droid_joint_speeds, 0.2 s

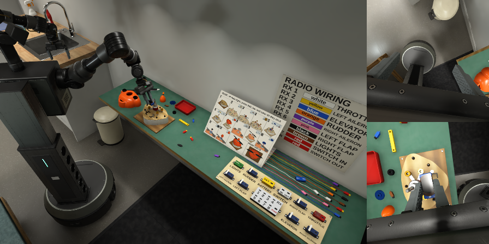R joints 25 135 -66 129 -59 0 53, 66 -667 171, -26 -27 -93, -71 71 0, 23. L joints 143 -13 -133 90 -30 51 -159, 484 -41 289, 0 0 -100, 0 -100 0, 110. Torso joints 724. Base. Camera -1130 -758 1113, 72 -8 -69, -10 -99 0

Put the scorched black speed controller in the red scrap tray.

[0.03, 0.19, 0.17, -0.52, 0.07, 0.29, -1.26, 0.84, 0.00, -0.02, 0.00, -0.02, 0.00, 0.01, 0.00, 0.00, 0.000, 0.000, 0.000, 0.00]
